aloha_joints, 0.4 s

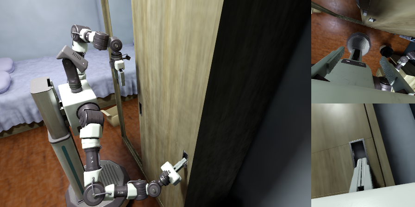R joints -28 42 24 96 23 34 57, 443 -569 905, 86 -1 50, -1 -100 0, 0. L joints 164 4 -105 98 -66 72 -170, 308 -21 1158, 0 0 -100, 0 -100 0, 104. Torso joints 567. Camera 1 -992 1661, 42 71 -57, 86 -51 0
[2.865, 0.078, -1.831, 1.705, -1.153, 1.255, -2.975, 1.00, -0.495, 0.737, 0.413, 1.667, 0.402, 0.587, 1.002, 0.00, 0.567]

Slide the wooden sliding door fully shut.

[2.865, 0.081, -1.831, 1.708, -1.153, 1.255, -2.975, 1.00, -0.661, 0.667, 0.503, 1.749, 0.431, 0.634, 1.020, 0.37, 0.567]
